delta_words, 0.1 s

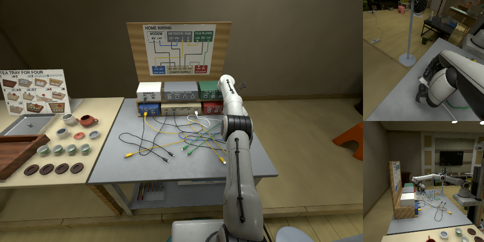R 388 653 691, 29 95 13, 25 6 -97, 12, tips 24 43 155, 25 91 156, 8 61 105, -14 57 94, -30 55 85. Base. Head -2 42. Camera 651, 0 67 74, 100 0 0

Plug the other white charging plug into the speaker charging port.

R down 1 tipaway 0 close 4t500502500i500496500m500500500r500500499l500500500 B500500500
